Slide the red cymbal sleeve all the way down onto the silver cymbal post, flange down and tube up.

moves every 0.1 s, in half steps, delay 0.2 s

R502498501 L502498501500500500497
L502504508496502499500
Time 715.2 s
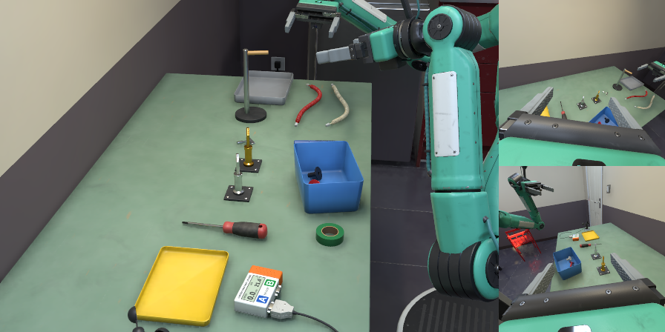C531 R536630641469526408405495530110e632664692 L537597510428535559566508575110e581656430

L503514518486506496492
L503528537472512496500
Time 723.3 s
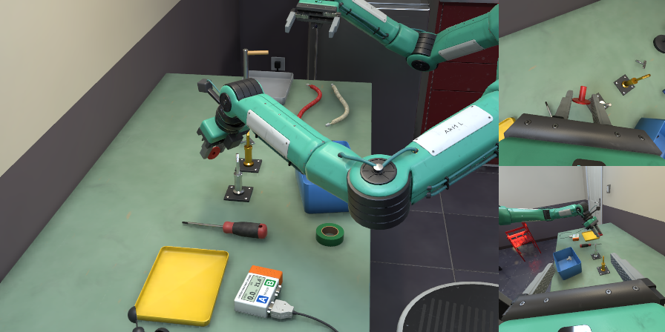C531 R536630641469526408405495530110e633664692 L469675551459580544573500568036e550640455

L473584493507478508500
L487568498502488506500
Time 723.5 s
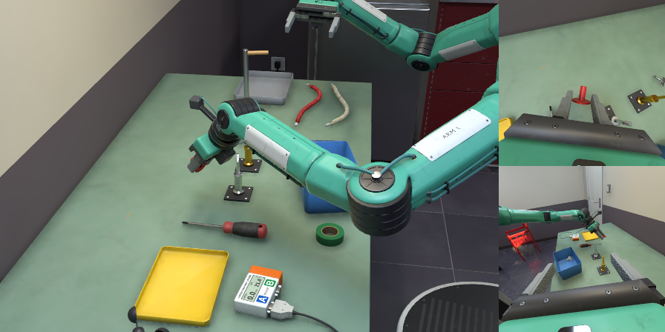C531 R536630641469526408405495530110e633664692 L463683550450576541563500578036e551644456

L498544501501494504500
L502518501
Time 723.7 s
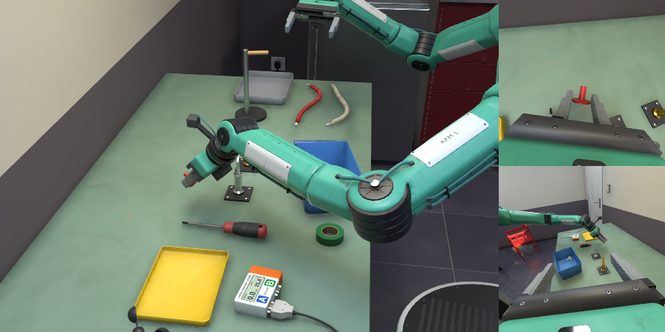C531 R536630641469526408405495530110e633664692 L460692549445574539557499582036e552648458

hold
hold
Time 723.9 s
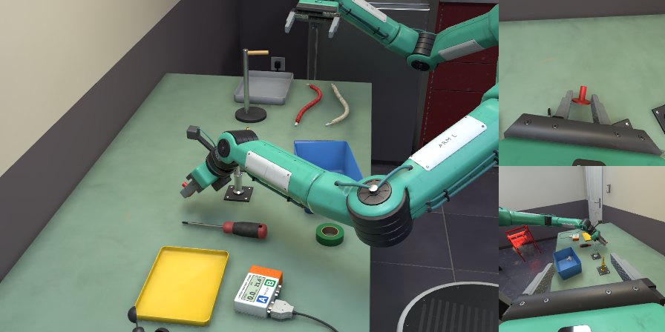C531 R536630641469526408405495530110e633664692 L460696549444573538556499583036e552650458

hold
hold
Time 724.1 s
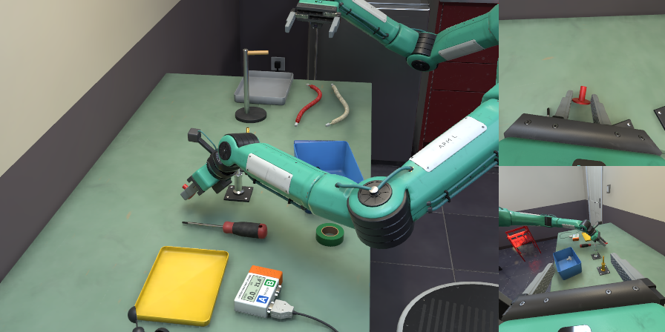C531 R536630641469526408405495530110e633664692 L460696549444573538556500583036e552650458

hold
L502498501
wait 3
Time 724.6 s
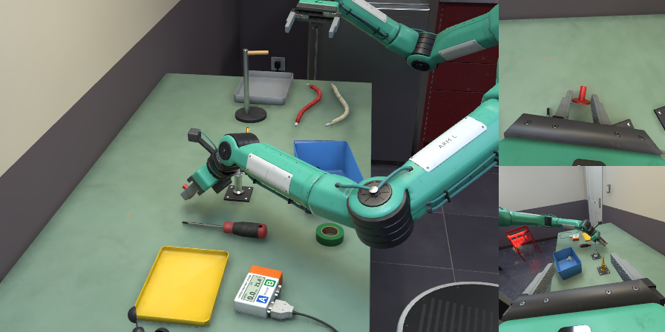C531 R536630641469526408405495530110e633664692 L460696550444573538556500583036e552650458

L504510499
L506522498
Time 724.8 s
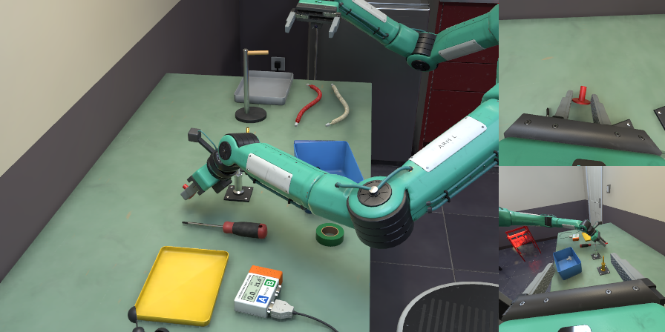C531 R536630641470526408405495530110e633664692 L460696550444573538556500583036e552650458

L509526495
L510522493e503504497
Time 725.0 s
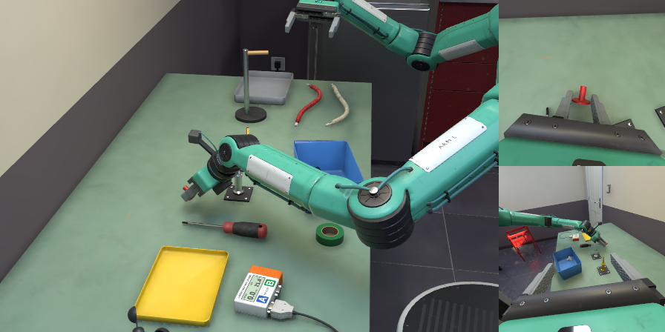C531 R536630641469526408405495530110e633664692 L460699549444573538556500583036e553651458

L514518490
L514512492
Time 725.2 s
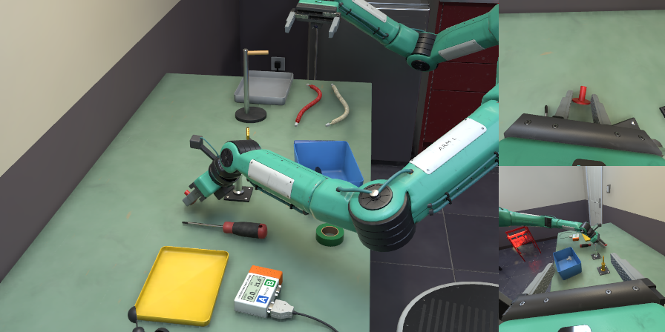C531 R536630641470526408405495530110e633664692 L461702548444573538556500583036e553651458

L513508494
L511508495
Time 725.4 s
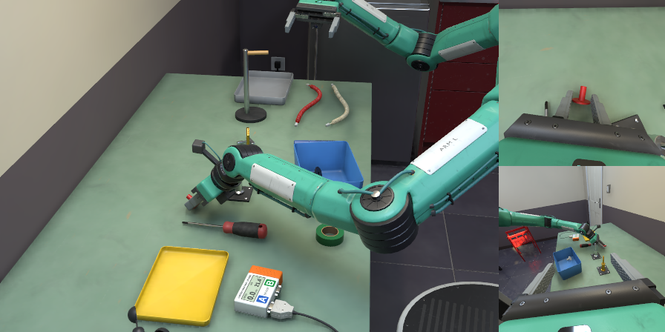C531 R536630641470526408405495530110e633664692 L462703548443573538556500583036e554651456

hold
L504502499
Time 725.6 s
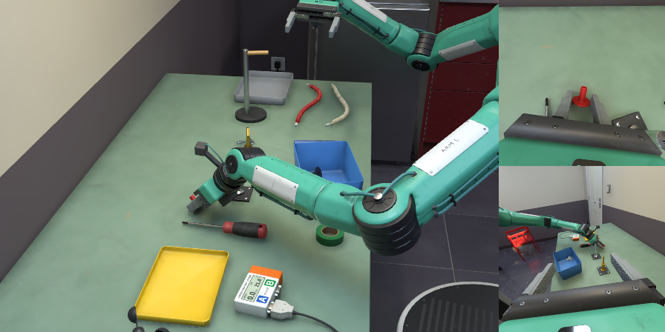C531 R536630641469526408405495530110e633664692 L463704547443573538556500583036e555652455

hold
hold
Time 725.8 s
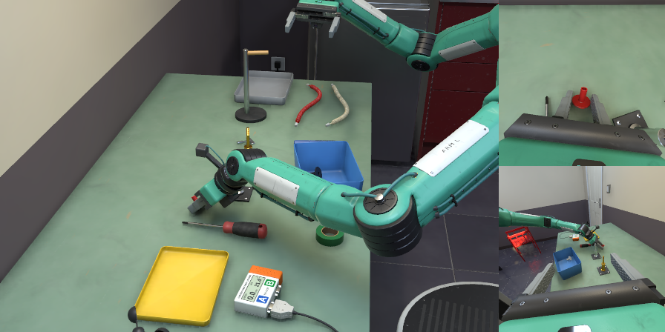C531 R536630641470526408405495530110e633664692 L463704547443573538556500583036e555652455

L502500501500500500508
hold
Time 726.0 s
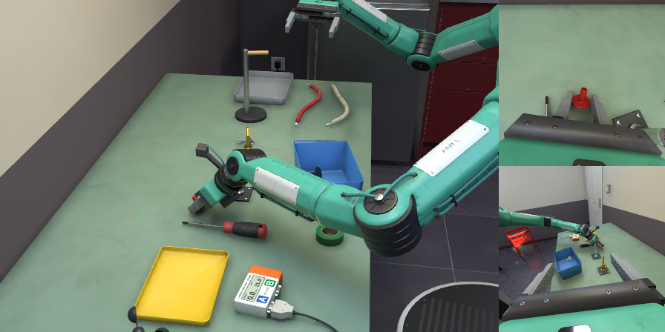C531 R536630641469526408405495530110e633664692 L463704547444573538556500583036e555652455

hold
L502496499
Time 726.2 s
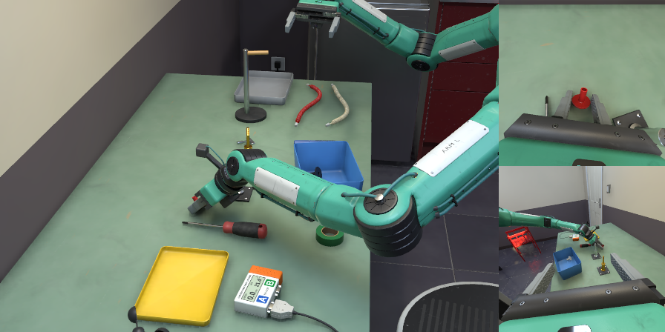C531 R536630641470526408405495530110e633664692 L464705547444573538556500583044e555652455

L502494499498500499500
L504494499496500495500
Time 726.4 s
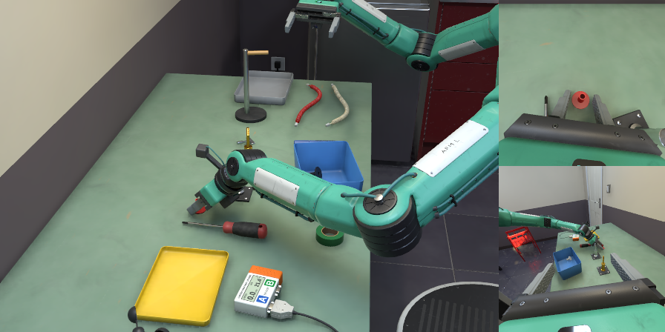C531 R536630641470526408405495530110e633664692 L464705547444573538556500583044e555652455

L504494501493500490500
L504496499489500483500
